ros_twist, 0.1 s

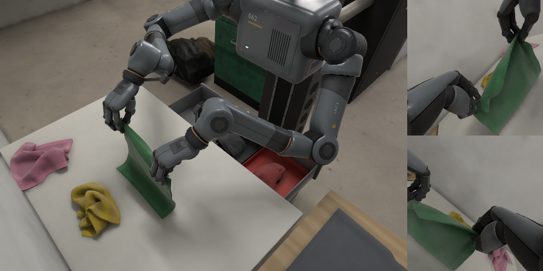R 630 -122 318, 22 8 -97, 97 12 23, 0, tips 17 44 121, 24 56 125, 6 56 124, -13 51 121. L 633 77 286, 23 -8 -97, -92 30 -24, 0, tips 18 -45 121, 25 -60 125, 6 -58 125, -13 -52 121. Base. Camera 872 490 953, -46 -49 -74, -73 69 0

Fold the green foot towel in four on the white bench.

right_twist: {linear: {x: -0.089, y: 0.002, z: -0.069}, angular: {x: -0.08, y: 0.14, z: 0.01}}
right_gripper: {position: 0.000}
right_thumb: {thumb_x: 0.000, thumb_y: 0.000, thumb_z: 0.000}
right_index: {index_x: 0.000, index_y: 0.000, index_z: 0.000}
right_middle: {middle_x: 0.000, middle_y: 0.000, middle_z: 0.000}
right_ring: {ring_x: 0.000, ring_y: 0.000, ring_z: 0.000}
left_twist: {linear: {x: -0.078, y: 0.000, z: -0.075}, angular: {x: 0.12, y: 0.16, z: 0.00}}
left_gripper: {position: 0.000}
left_thumb: {thumb_x: 0.000, thumb_y: 0.000, thumb_z: 0.000}
left_index: {index_x: 0.000, index_y: 0.000, index_z: 0.000}
left_middle: {middle_x: 0.000, middle_y: 0.000, middle_z: 0.000}
left_ring: {ring_x: 0.000, ring_y: 0.000, ring_z: 0.000}
cmd_vel: {linear: {x: 0.000, y: 0.000}, angular: {z: 0.00}}
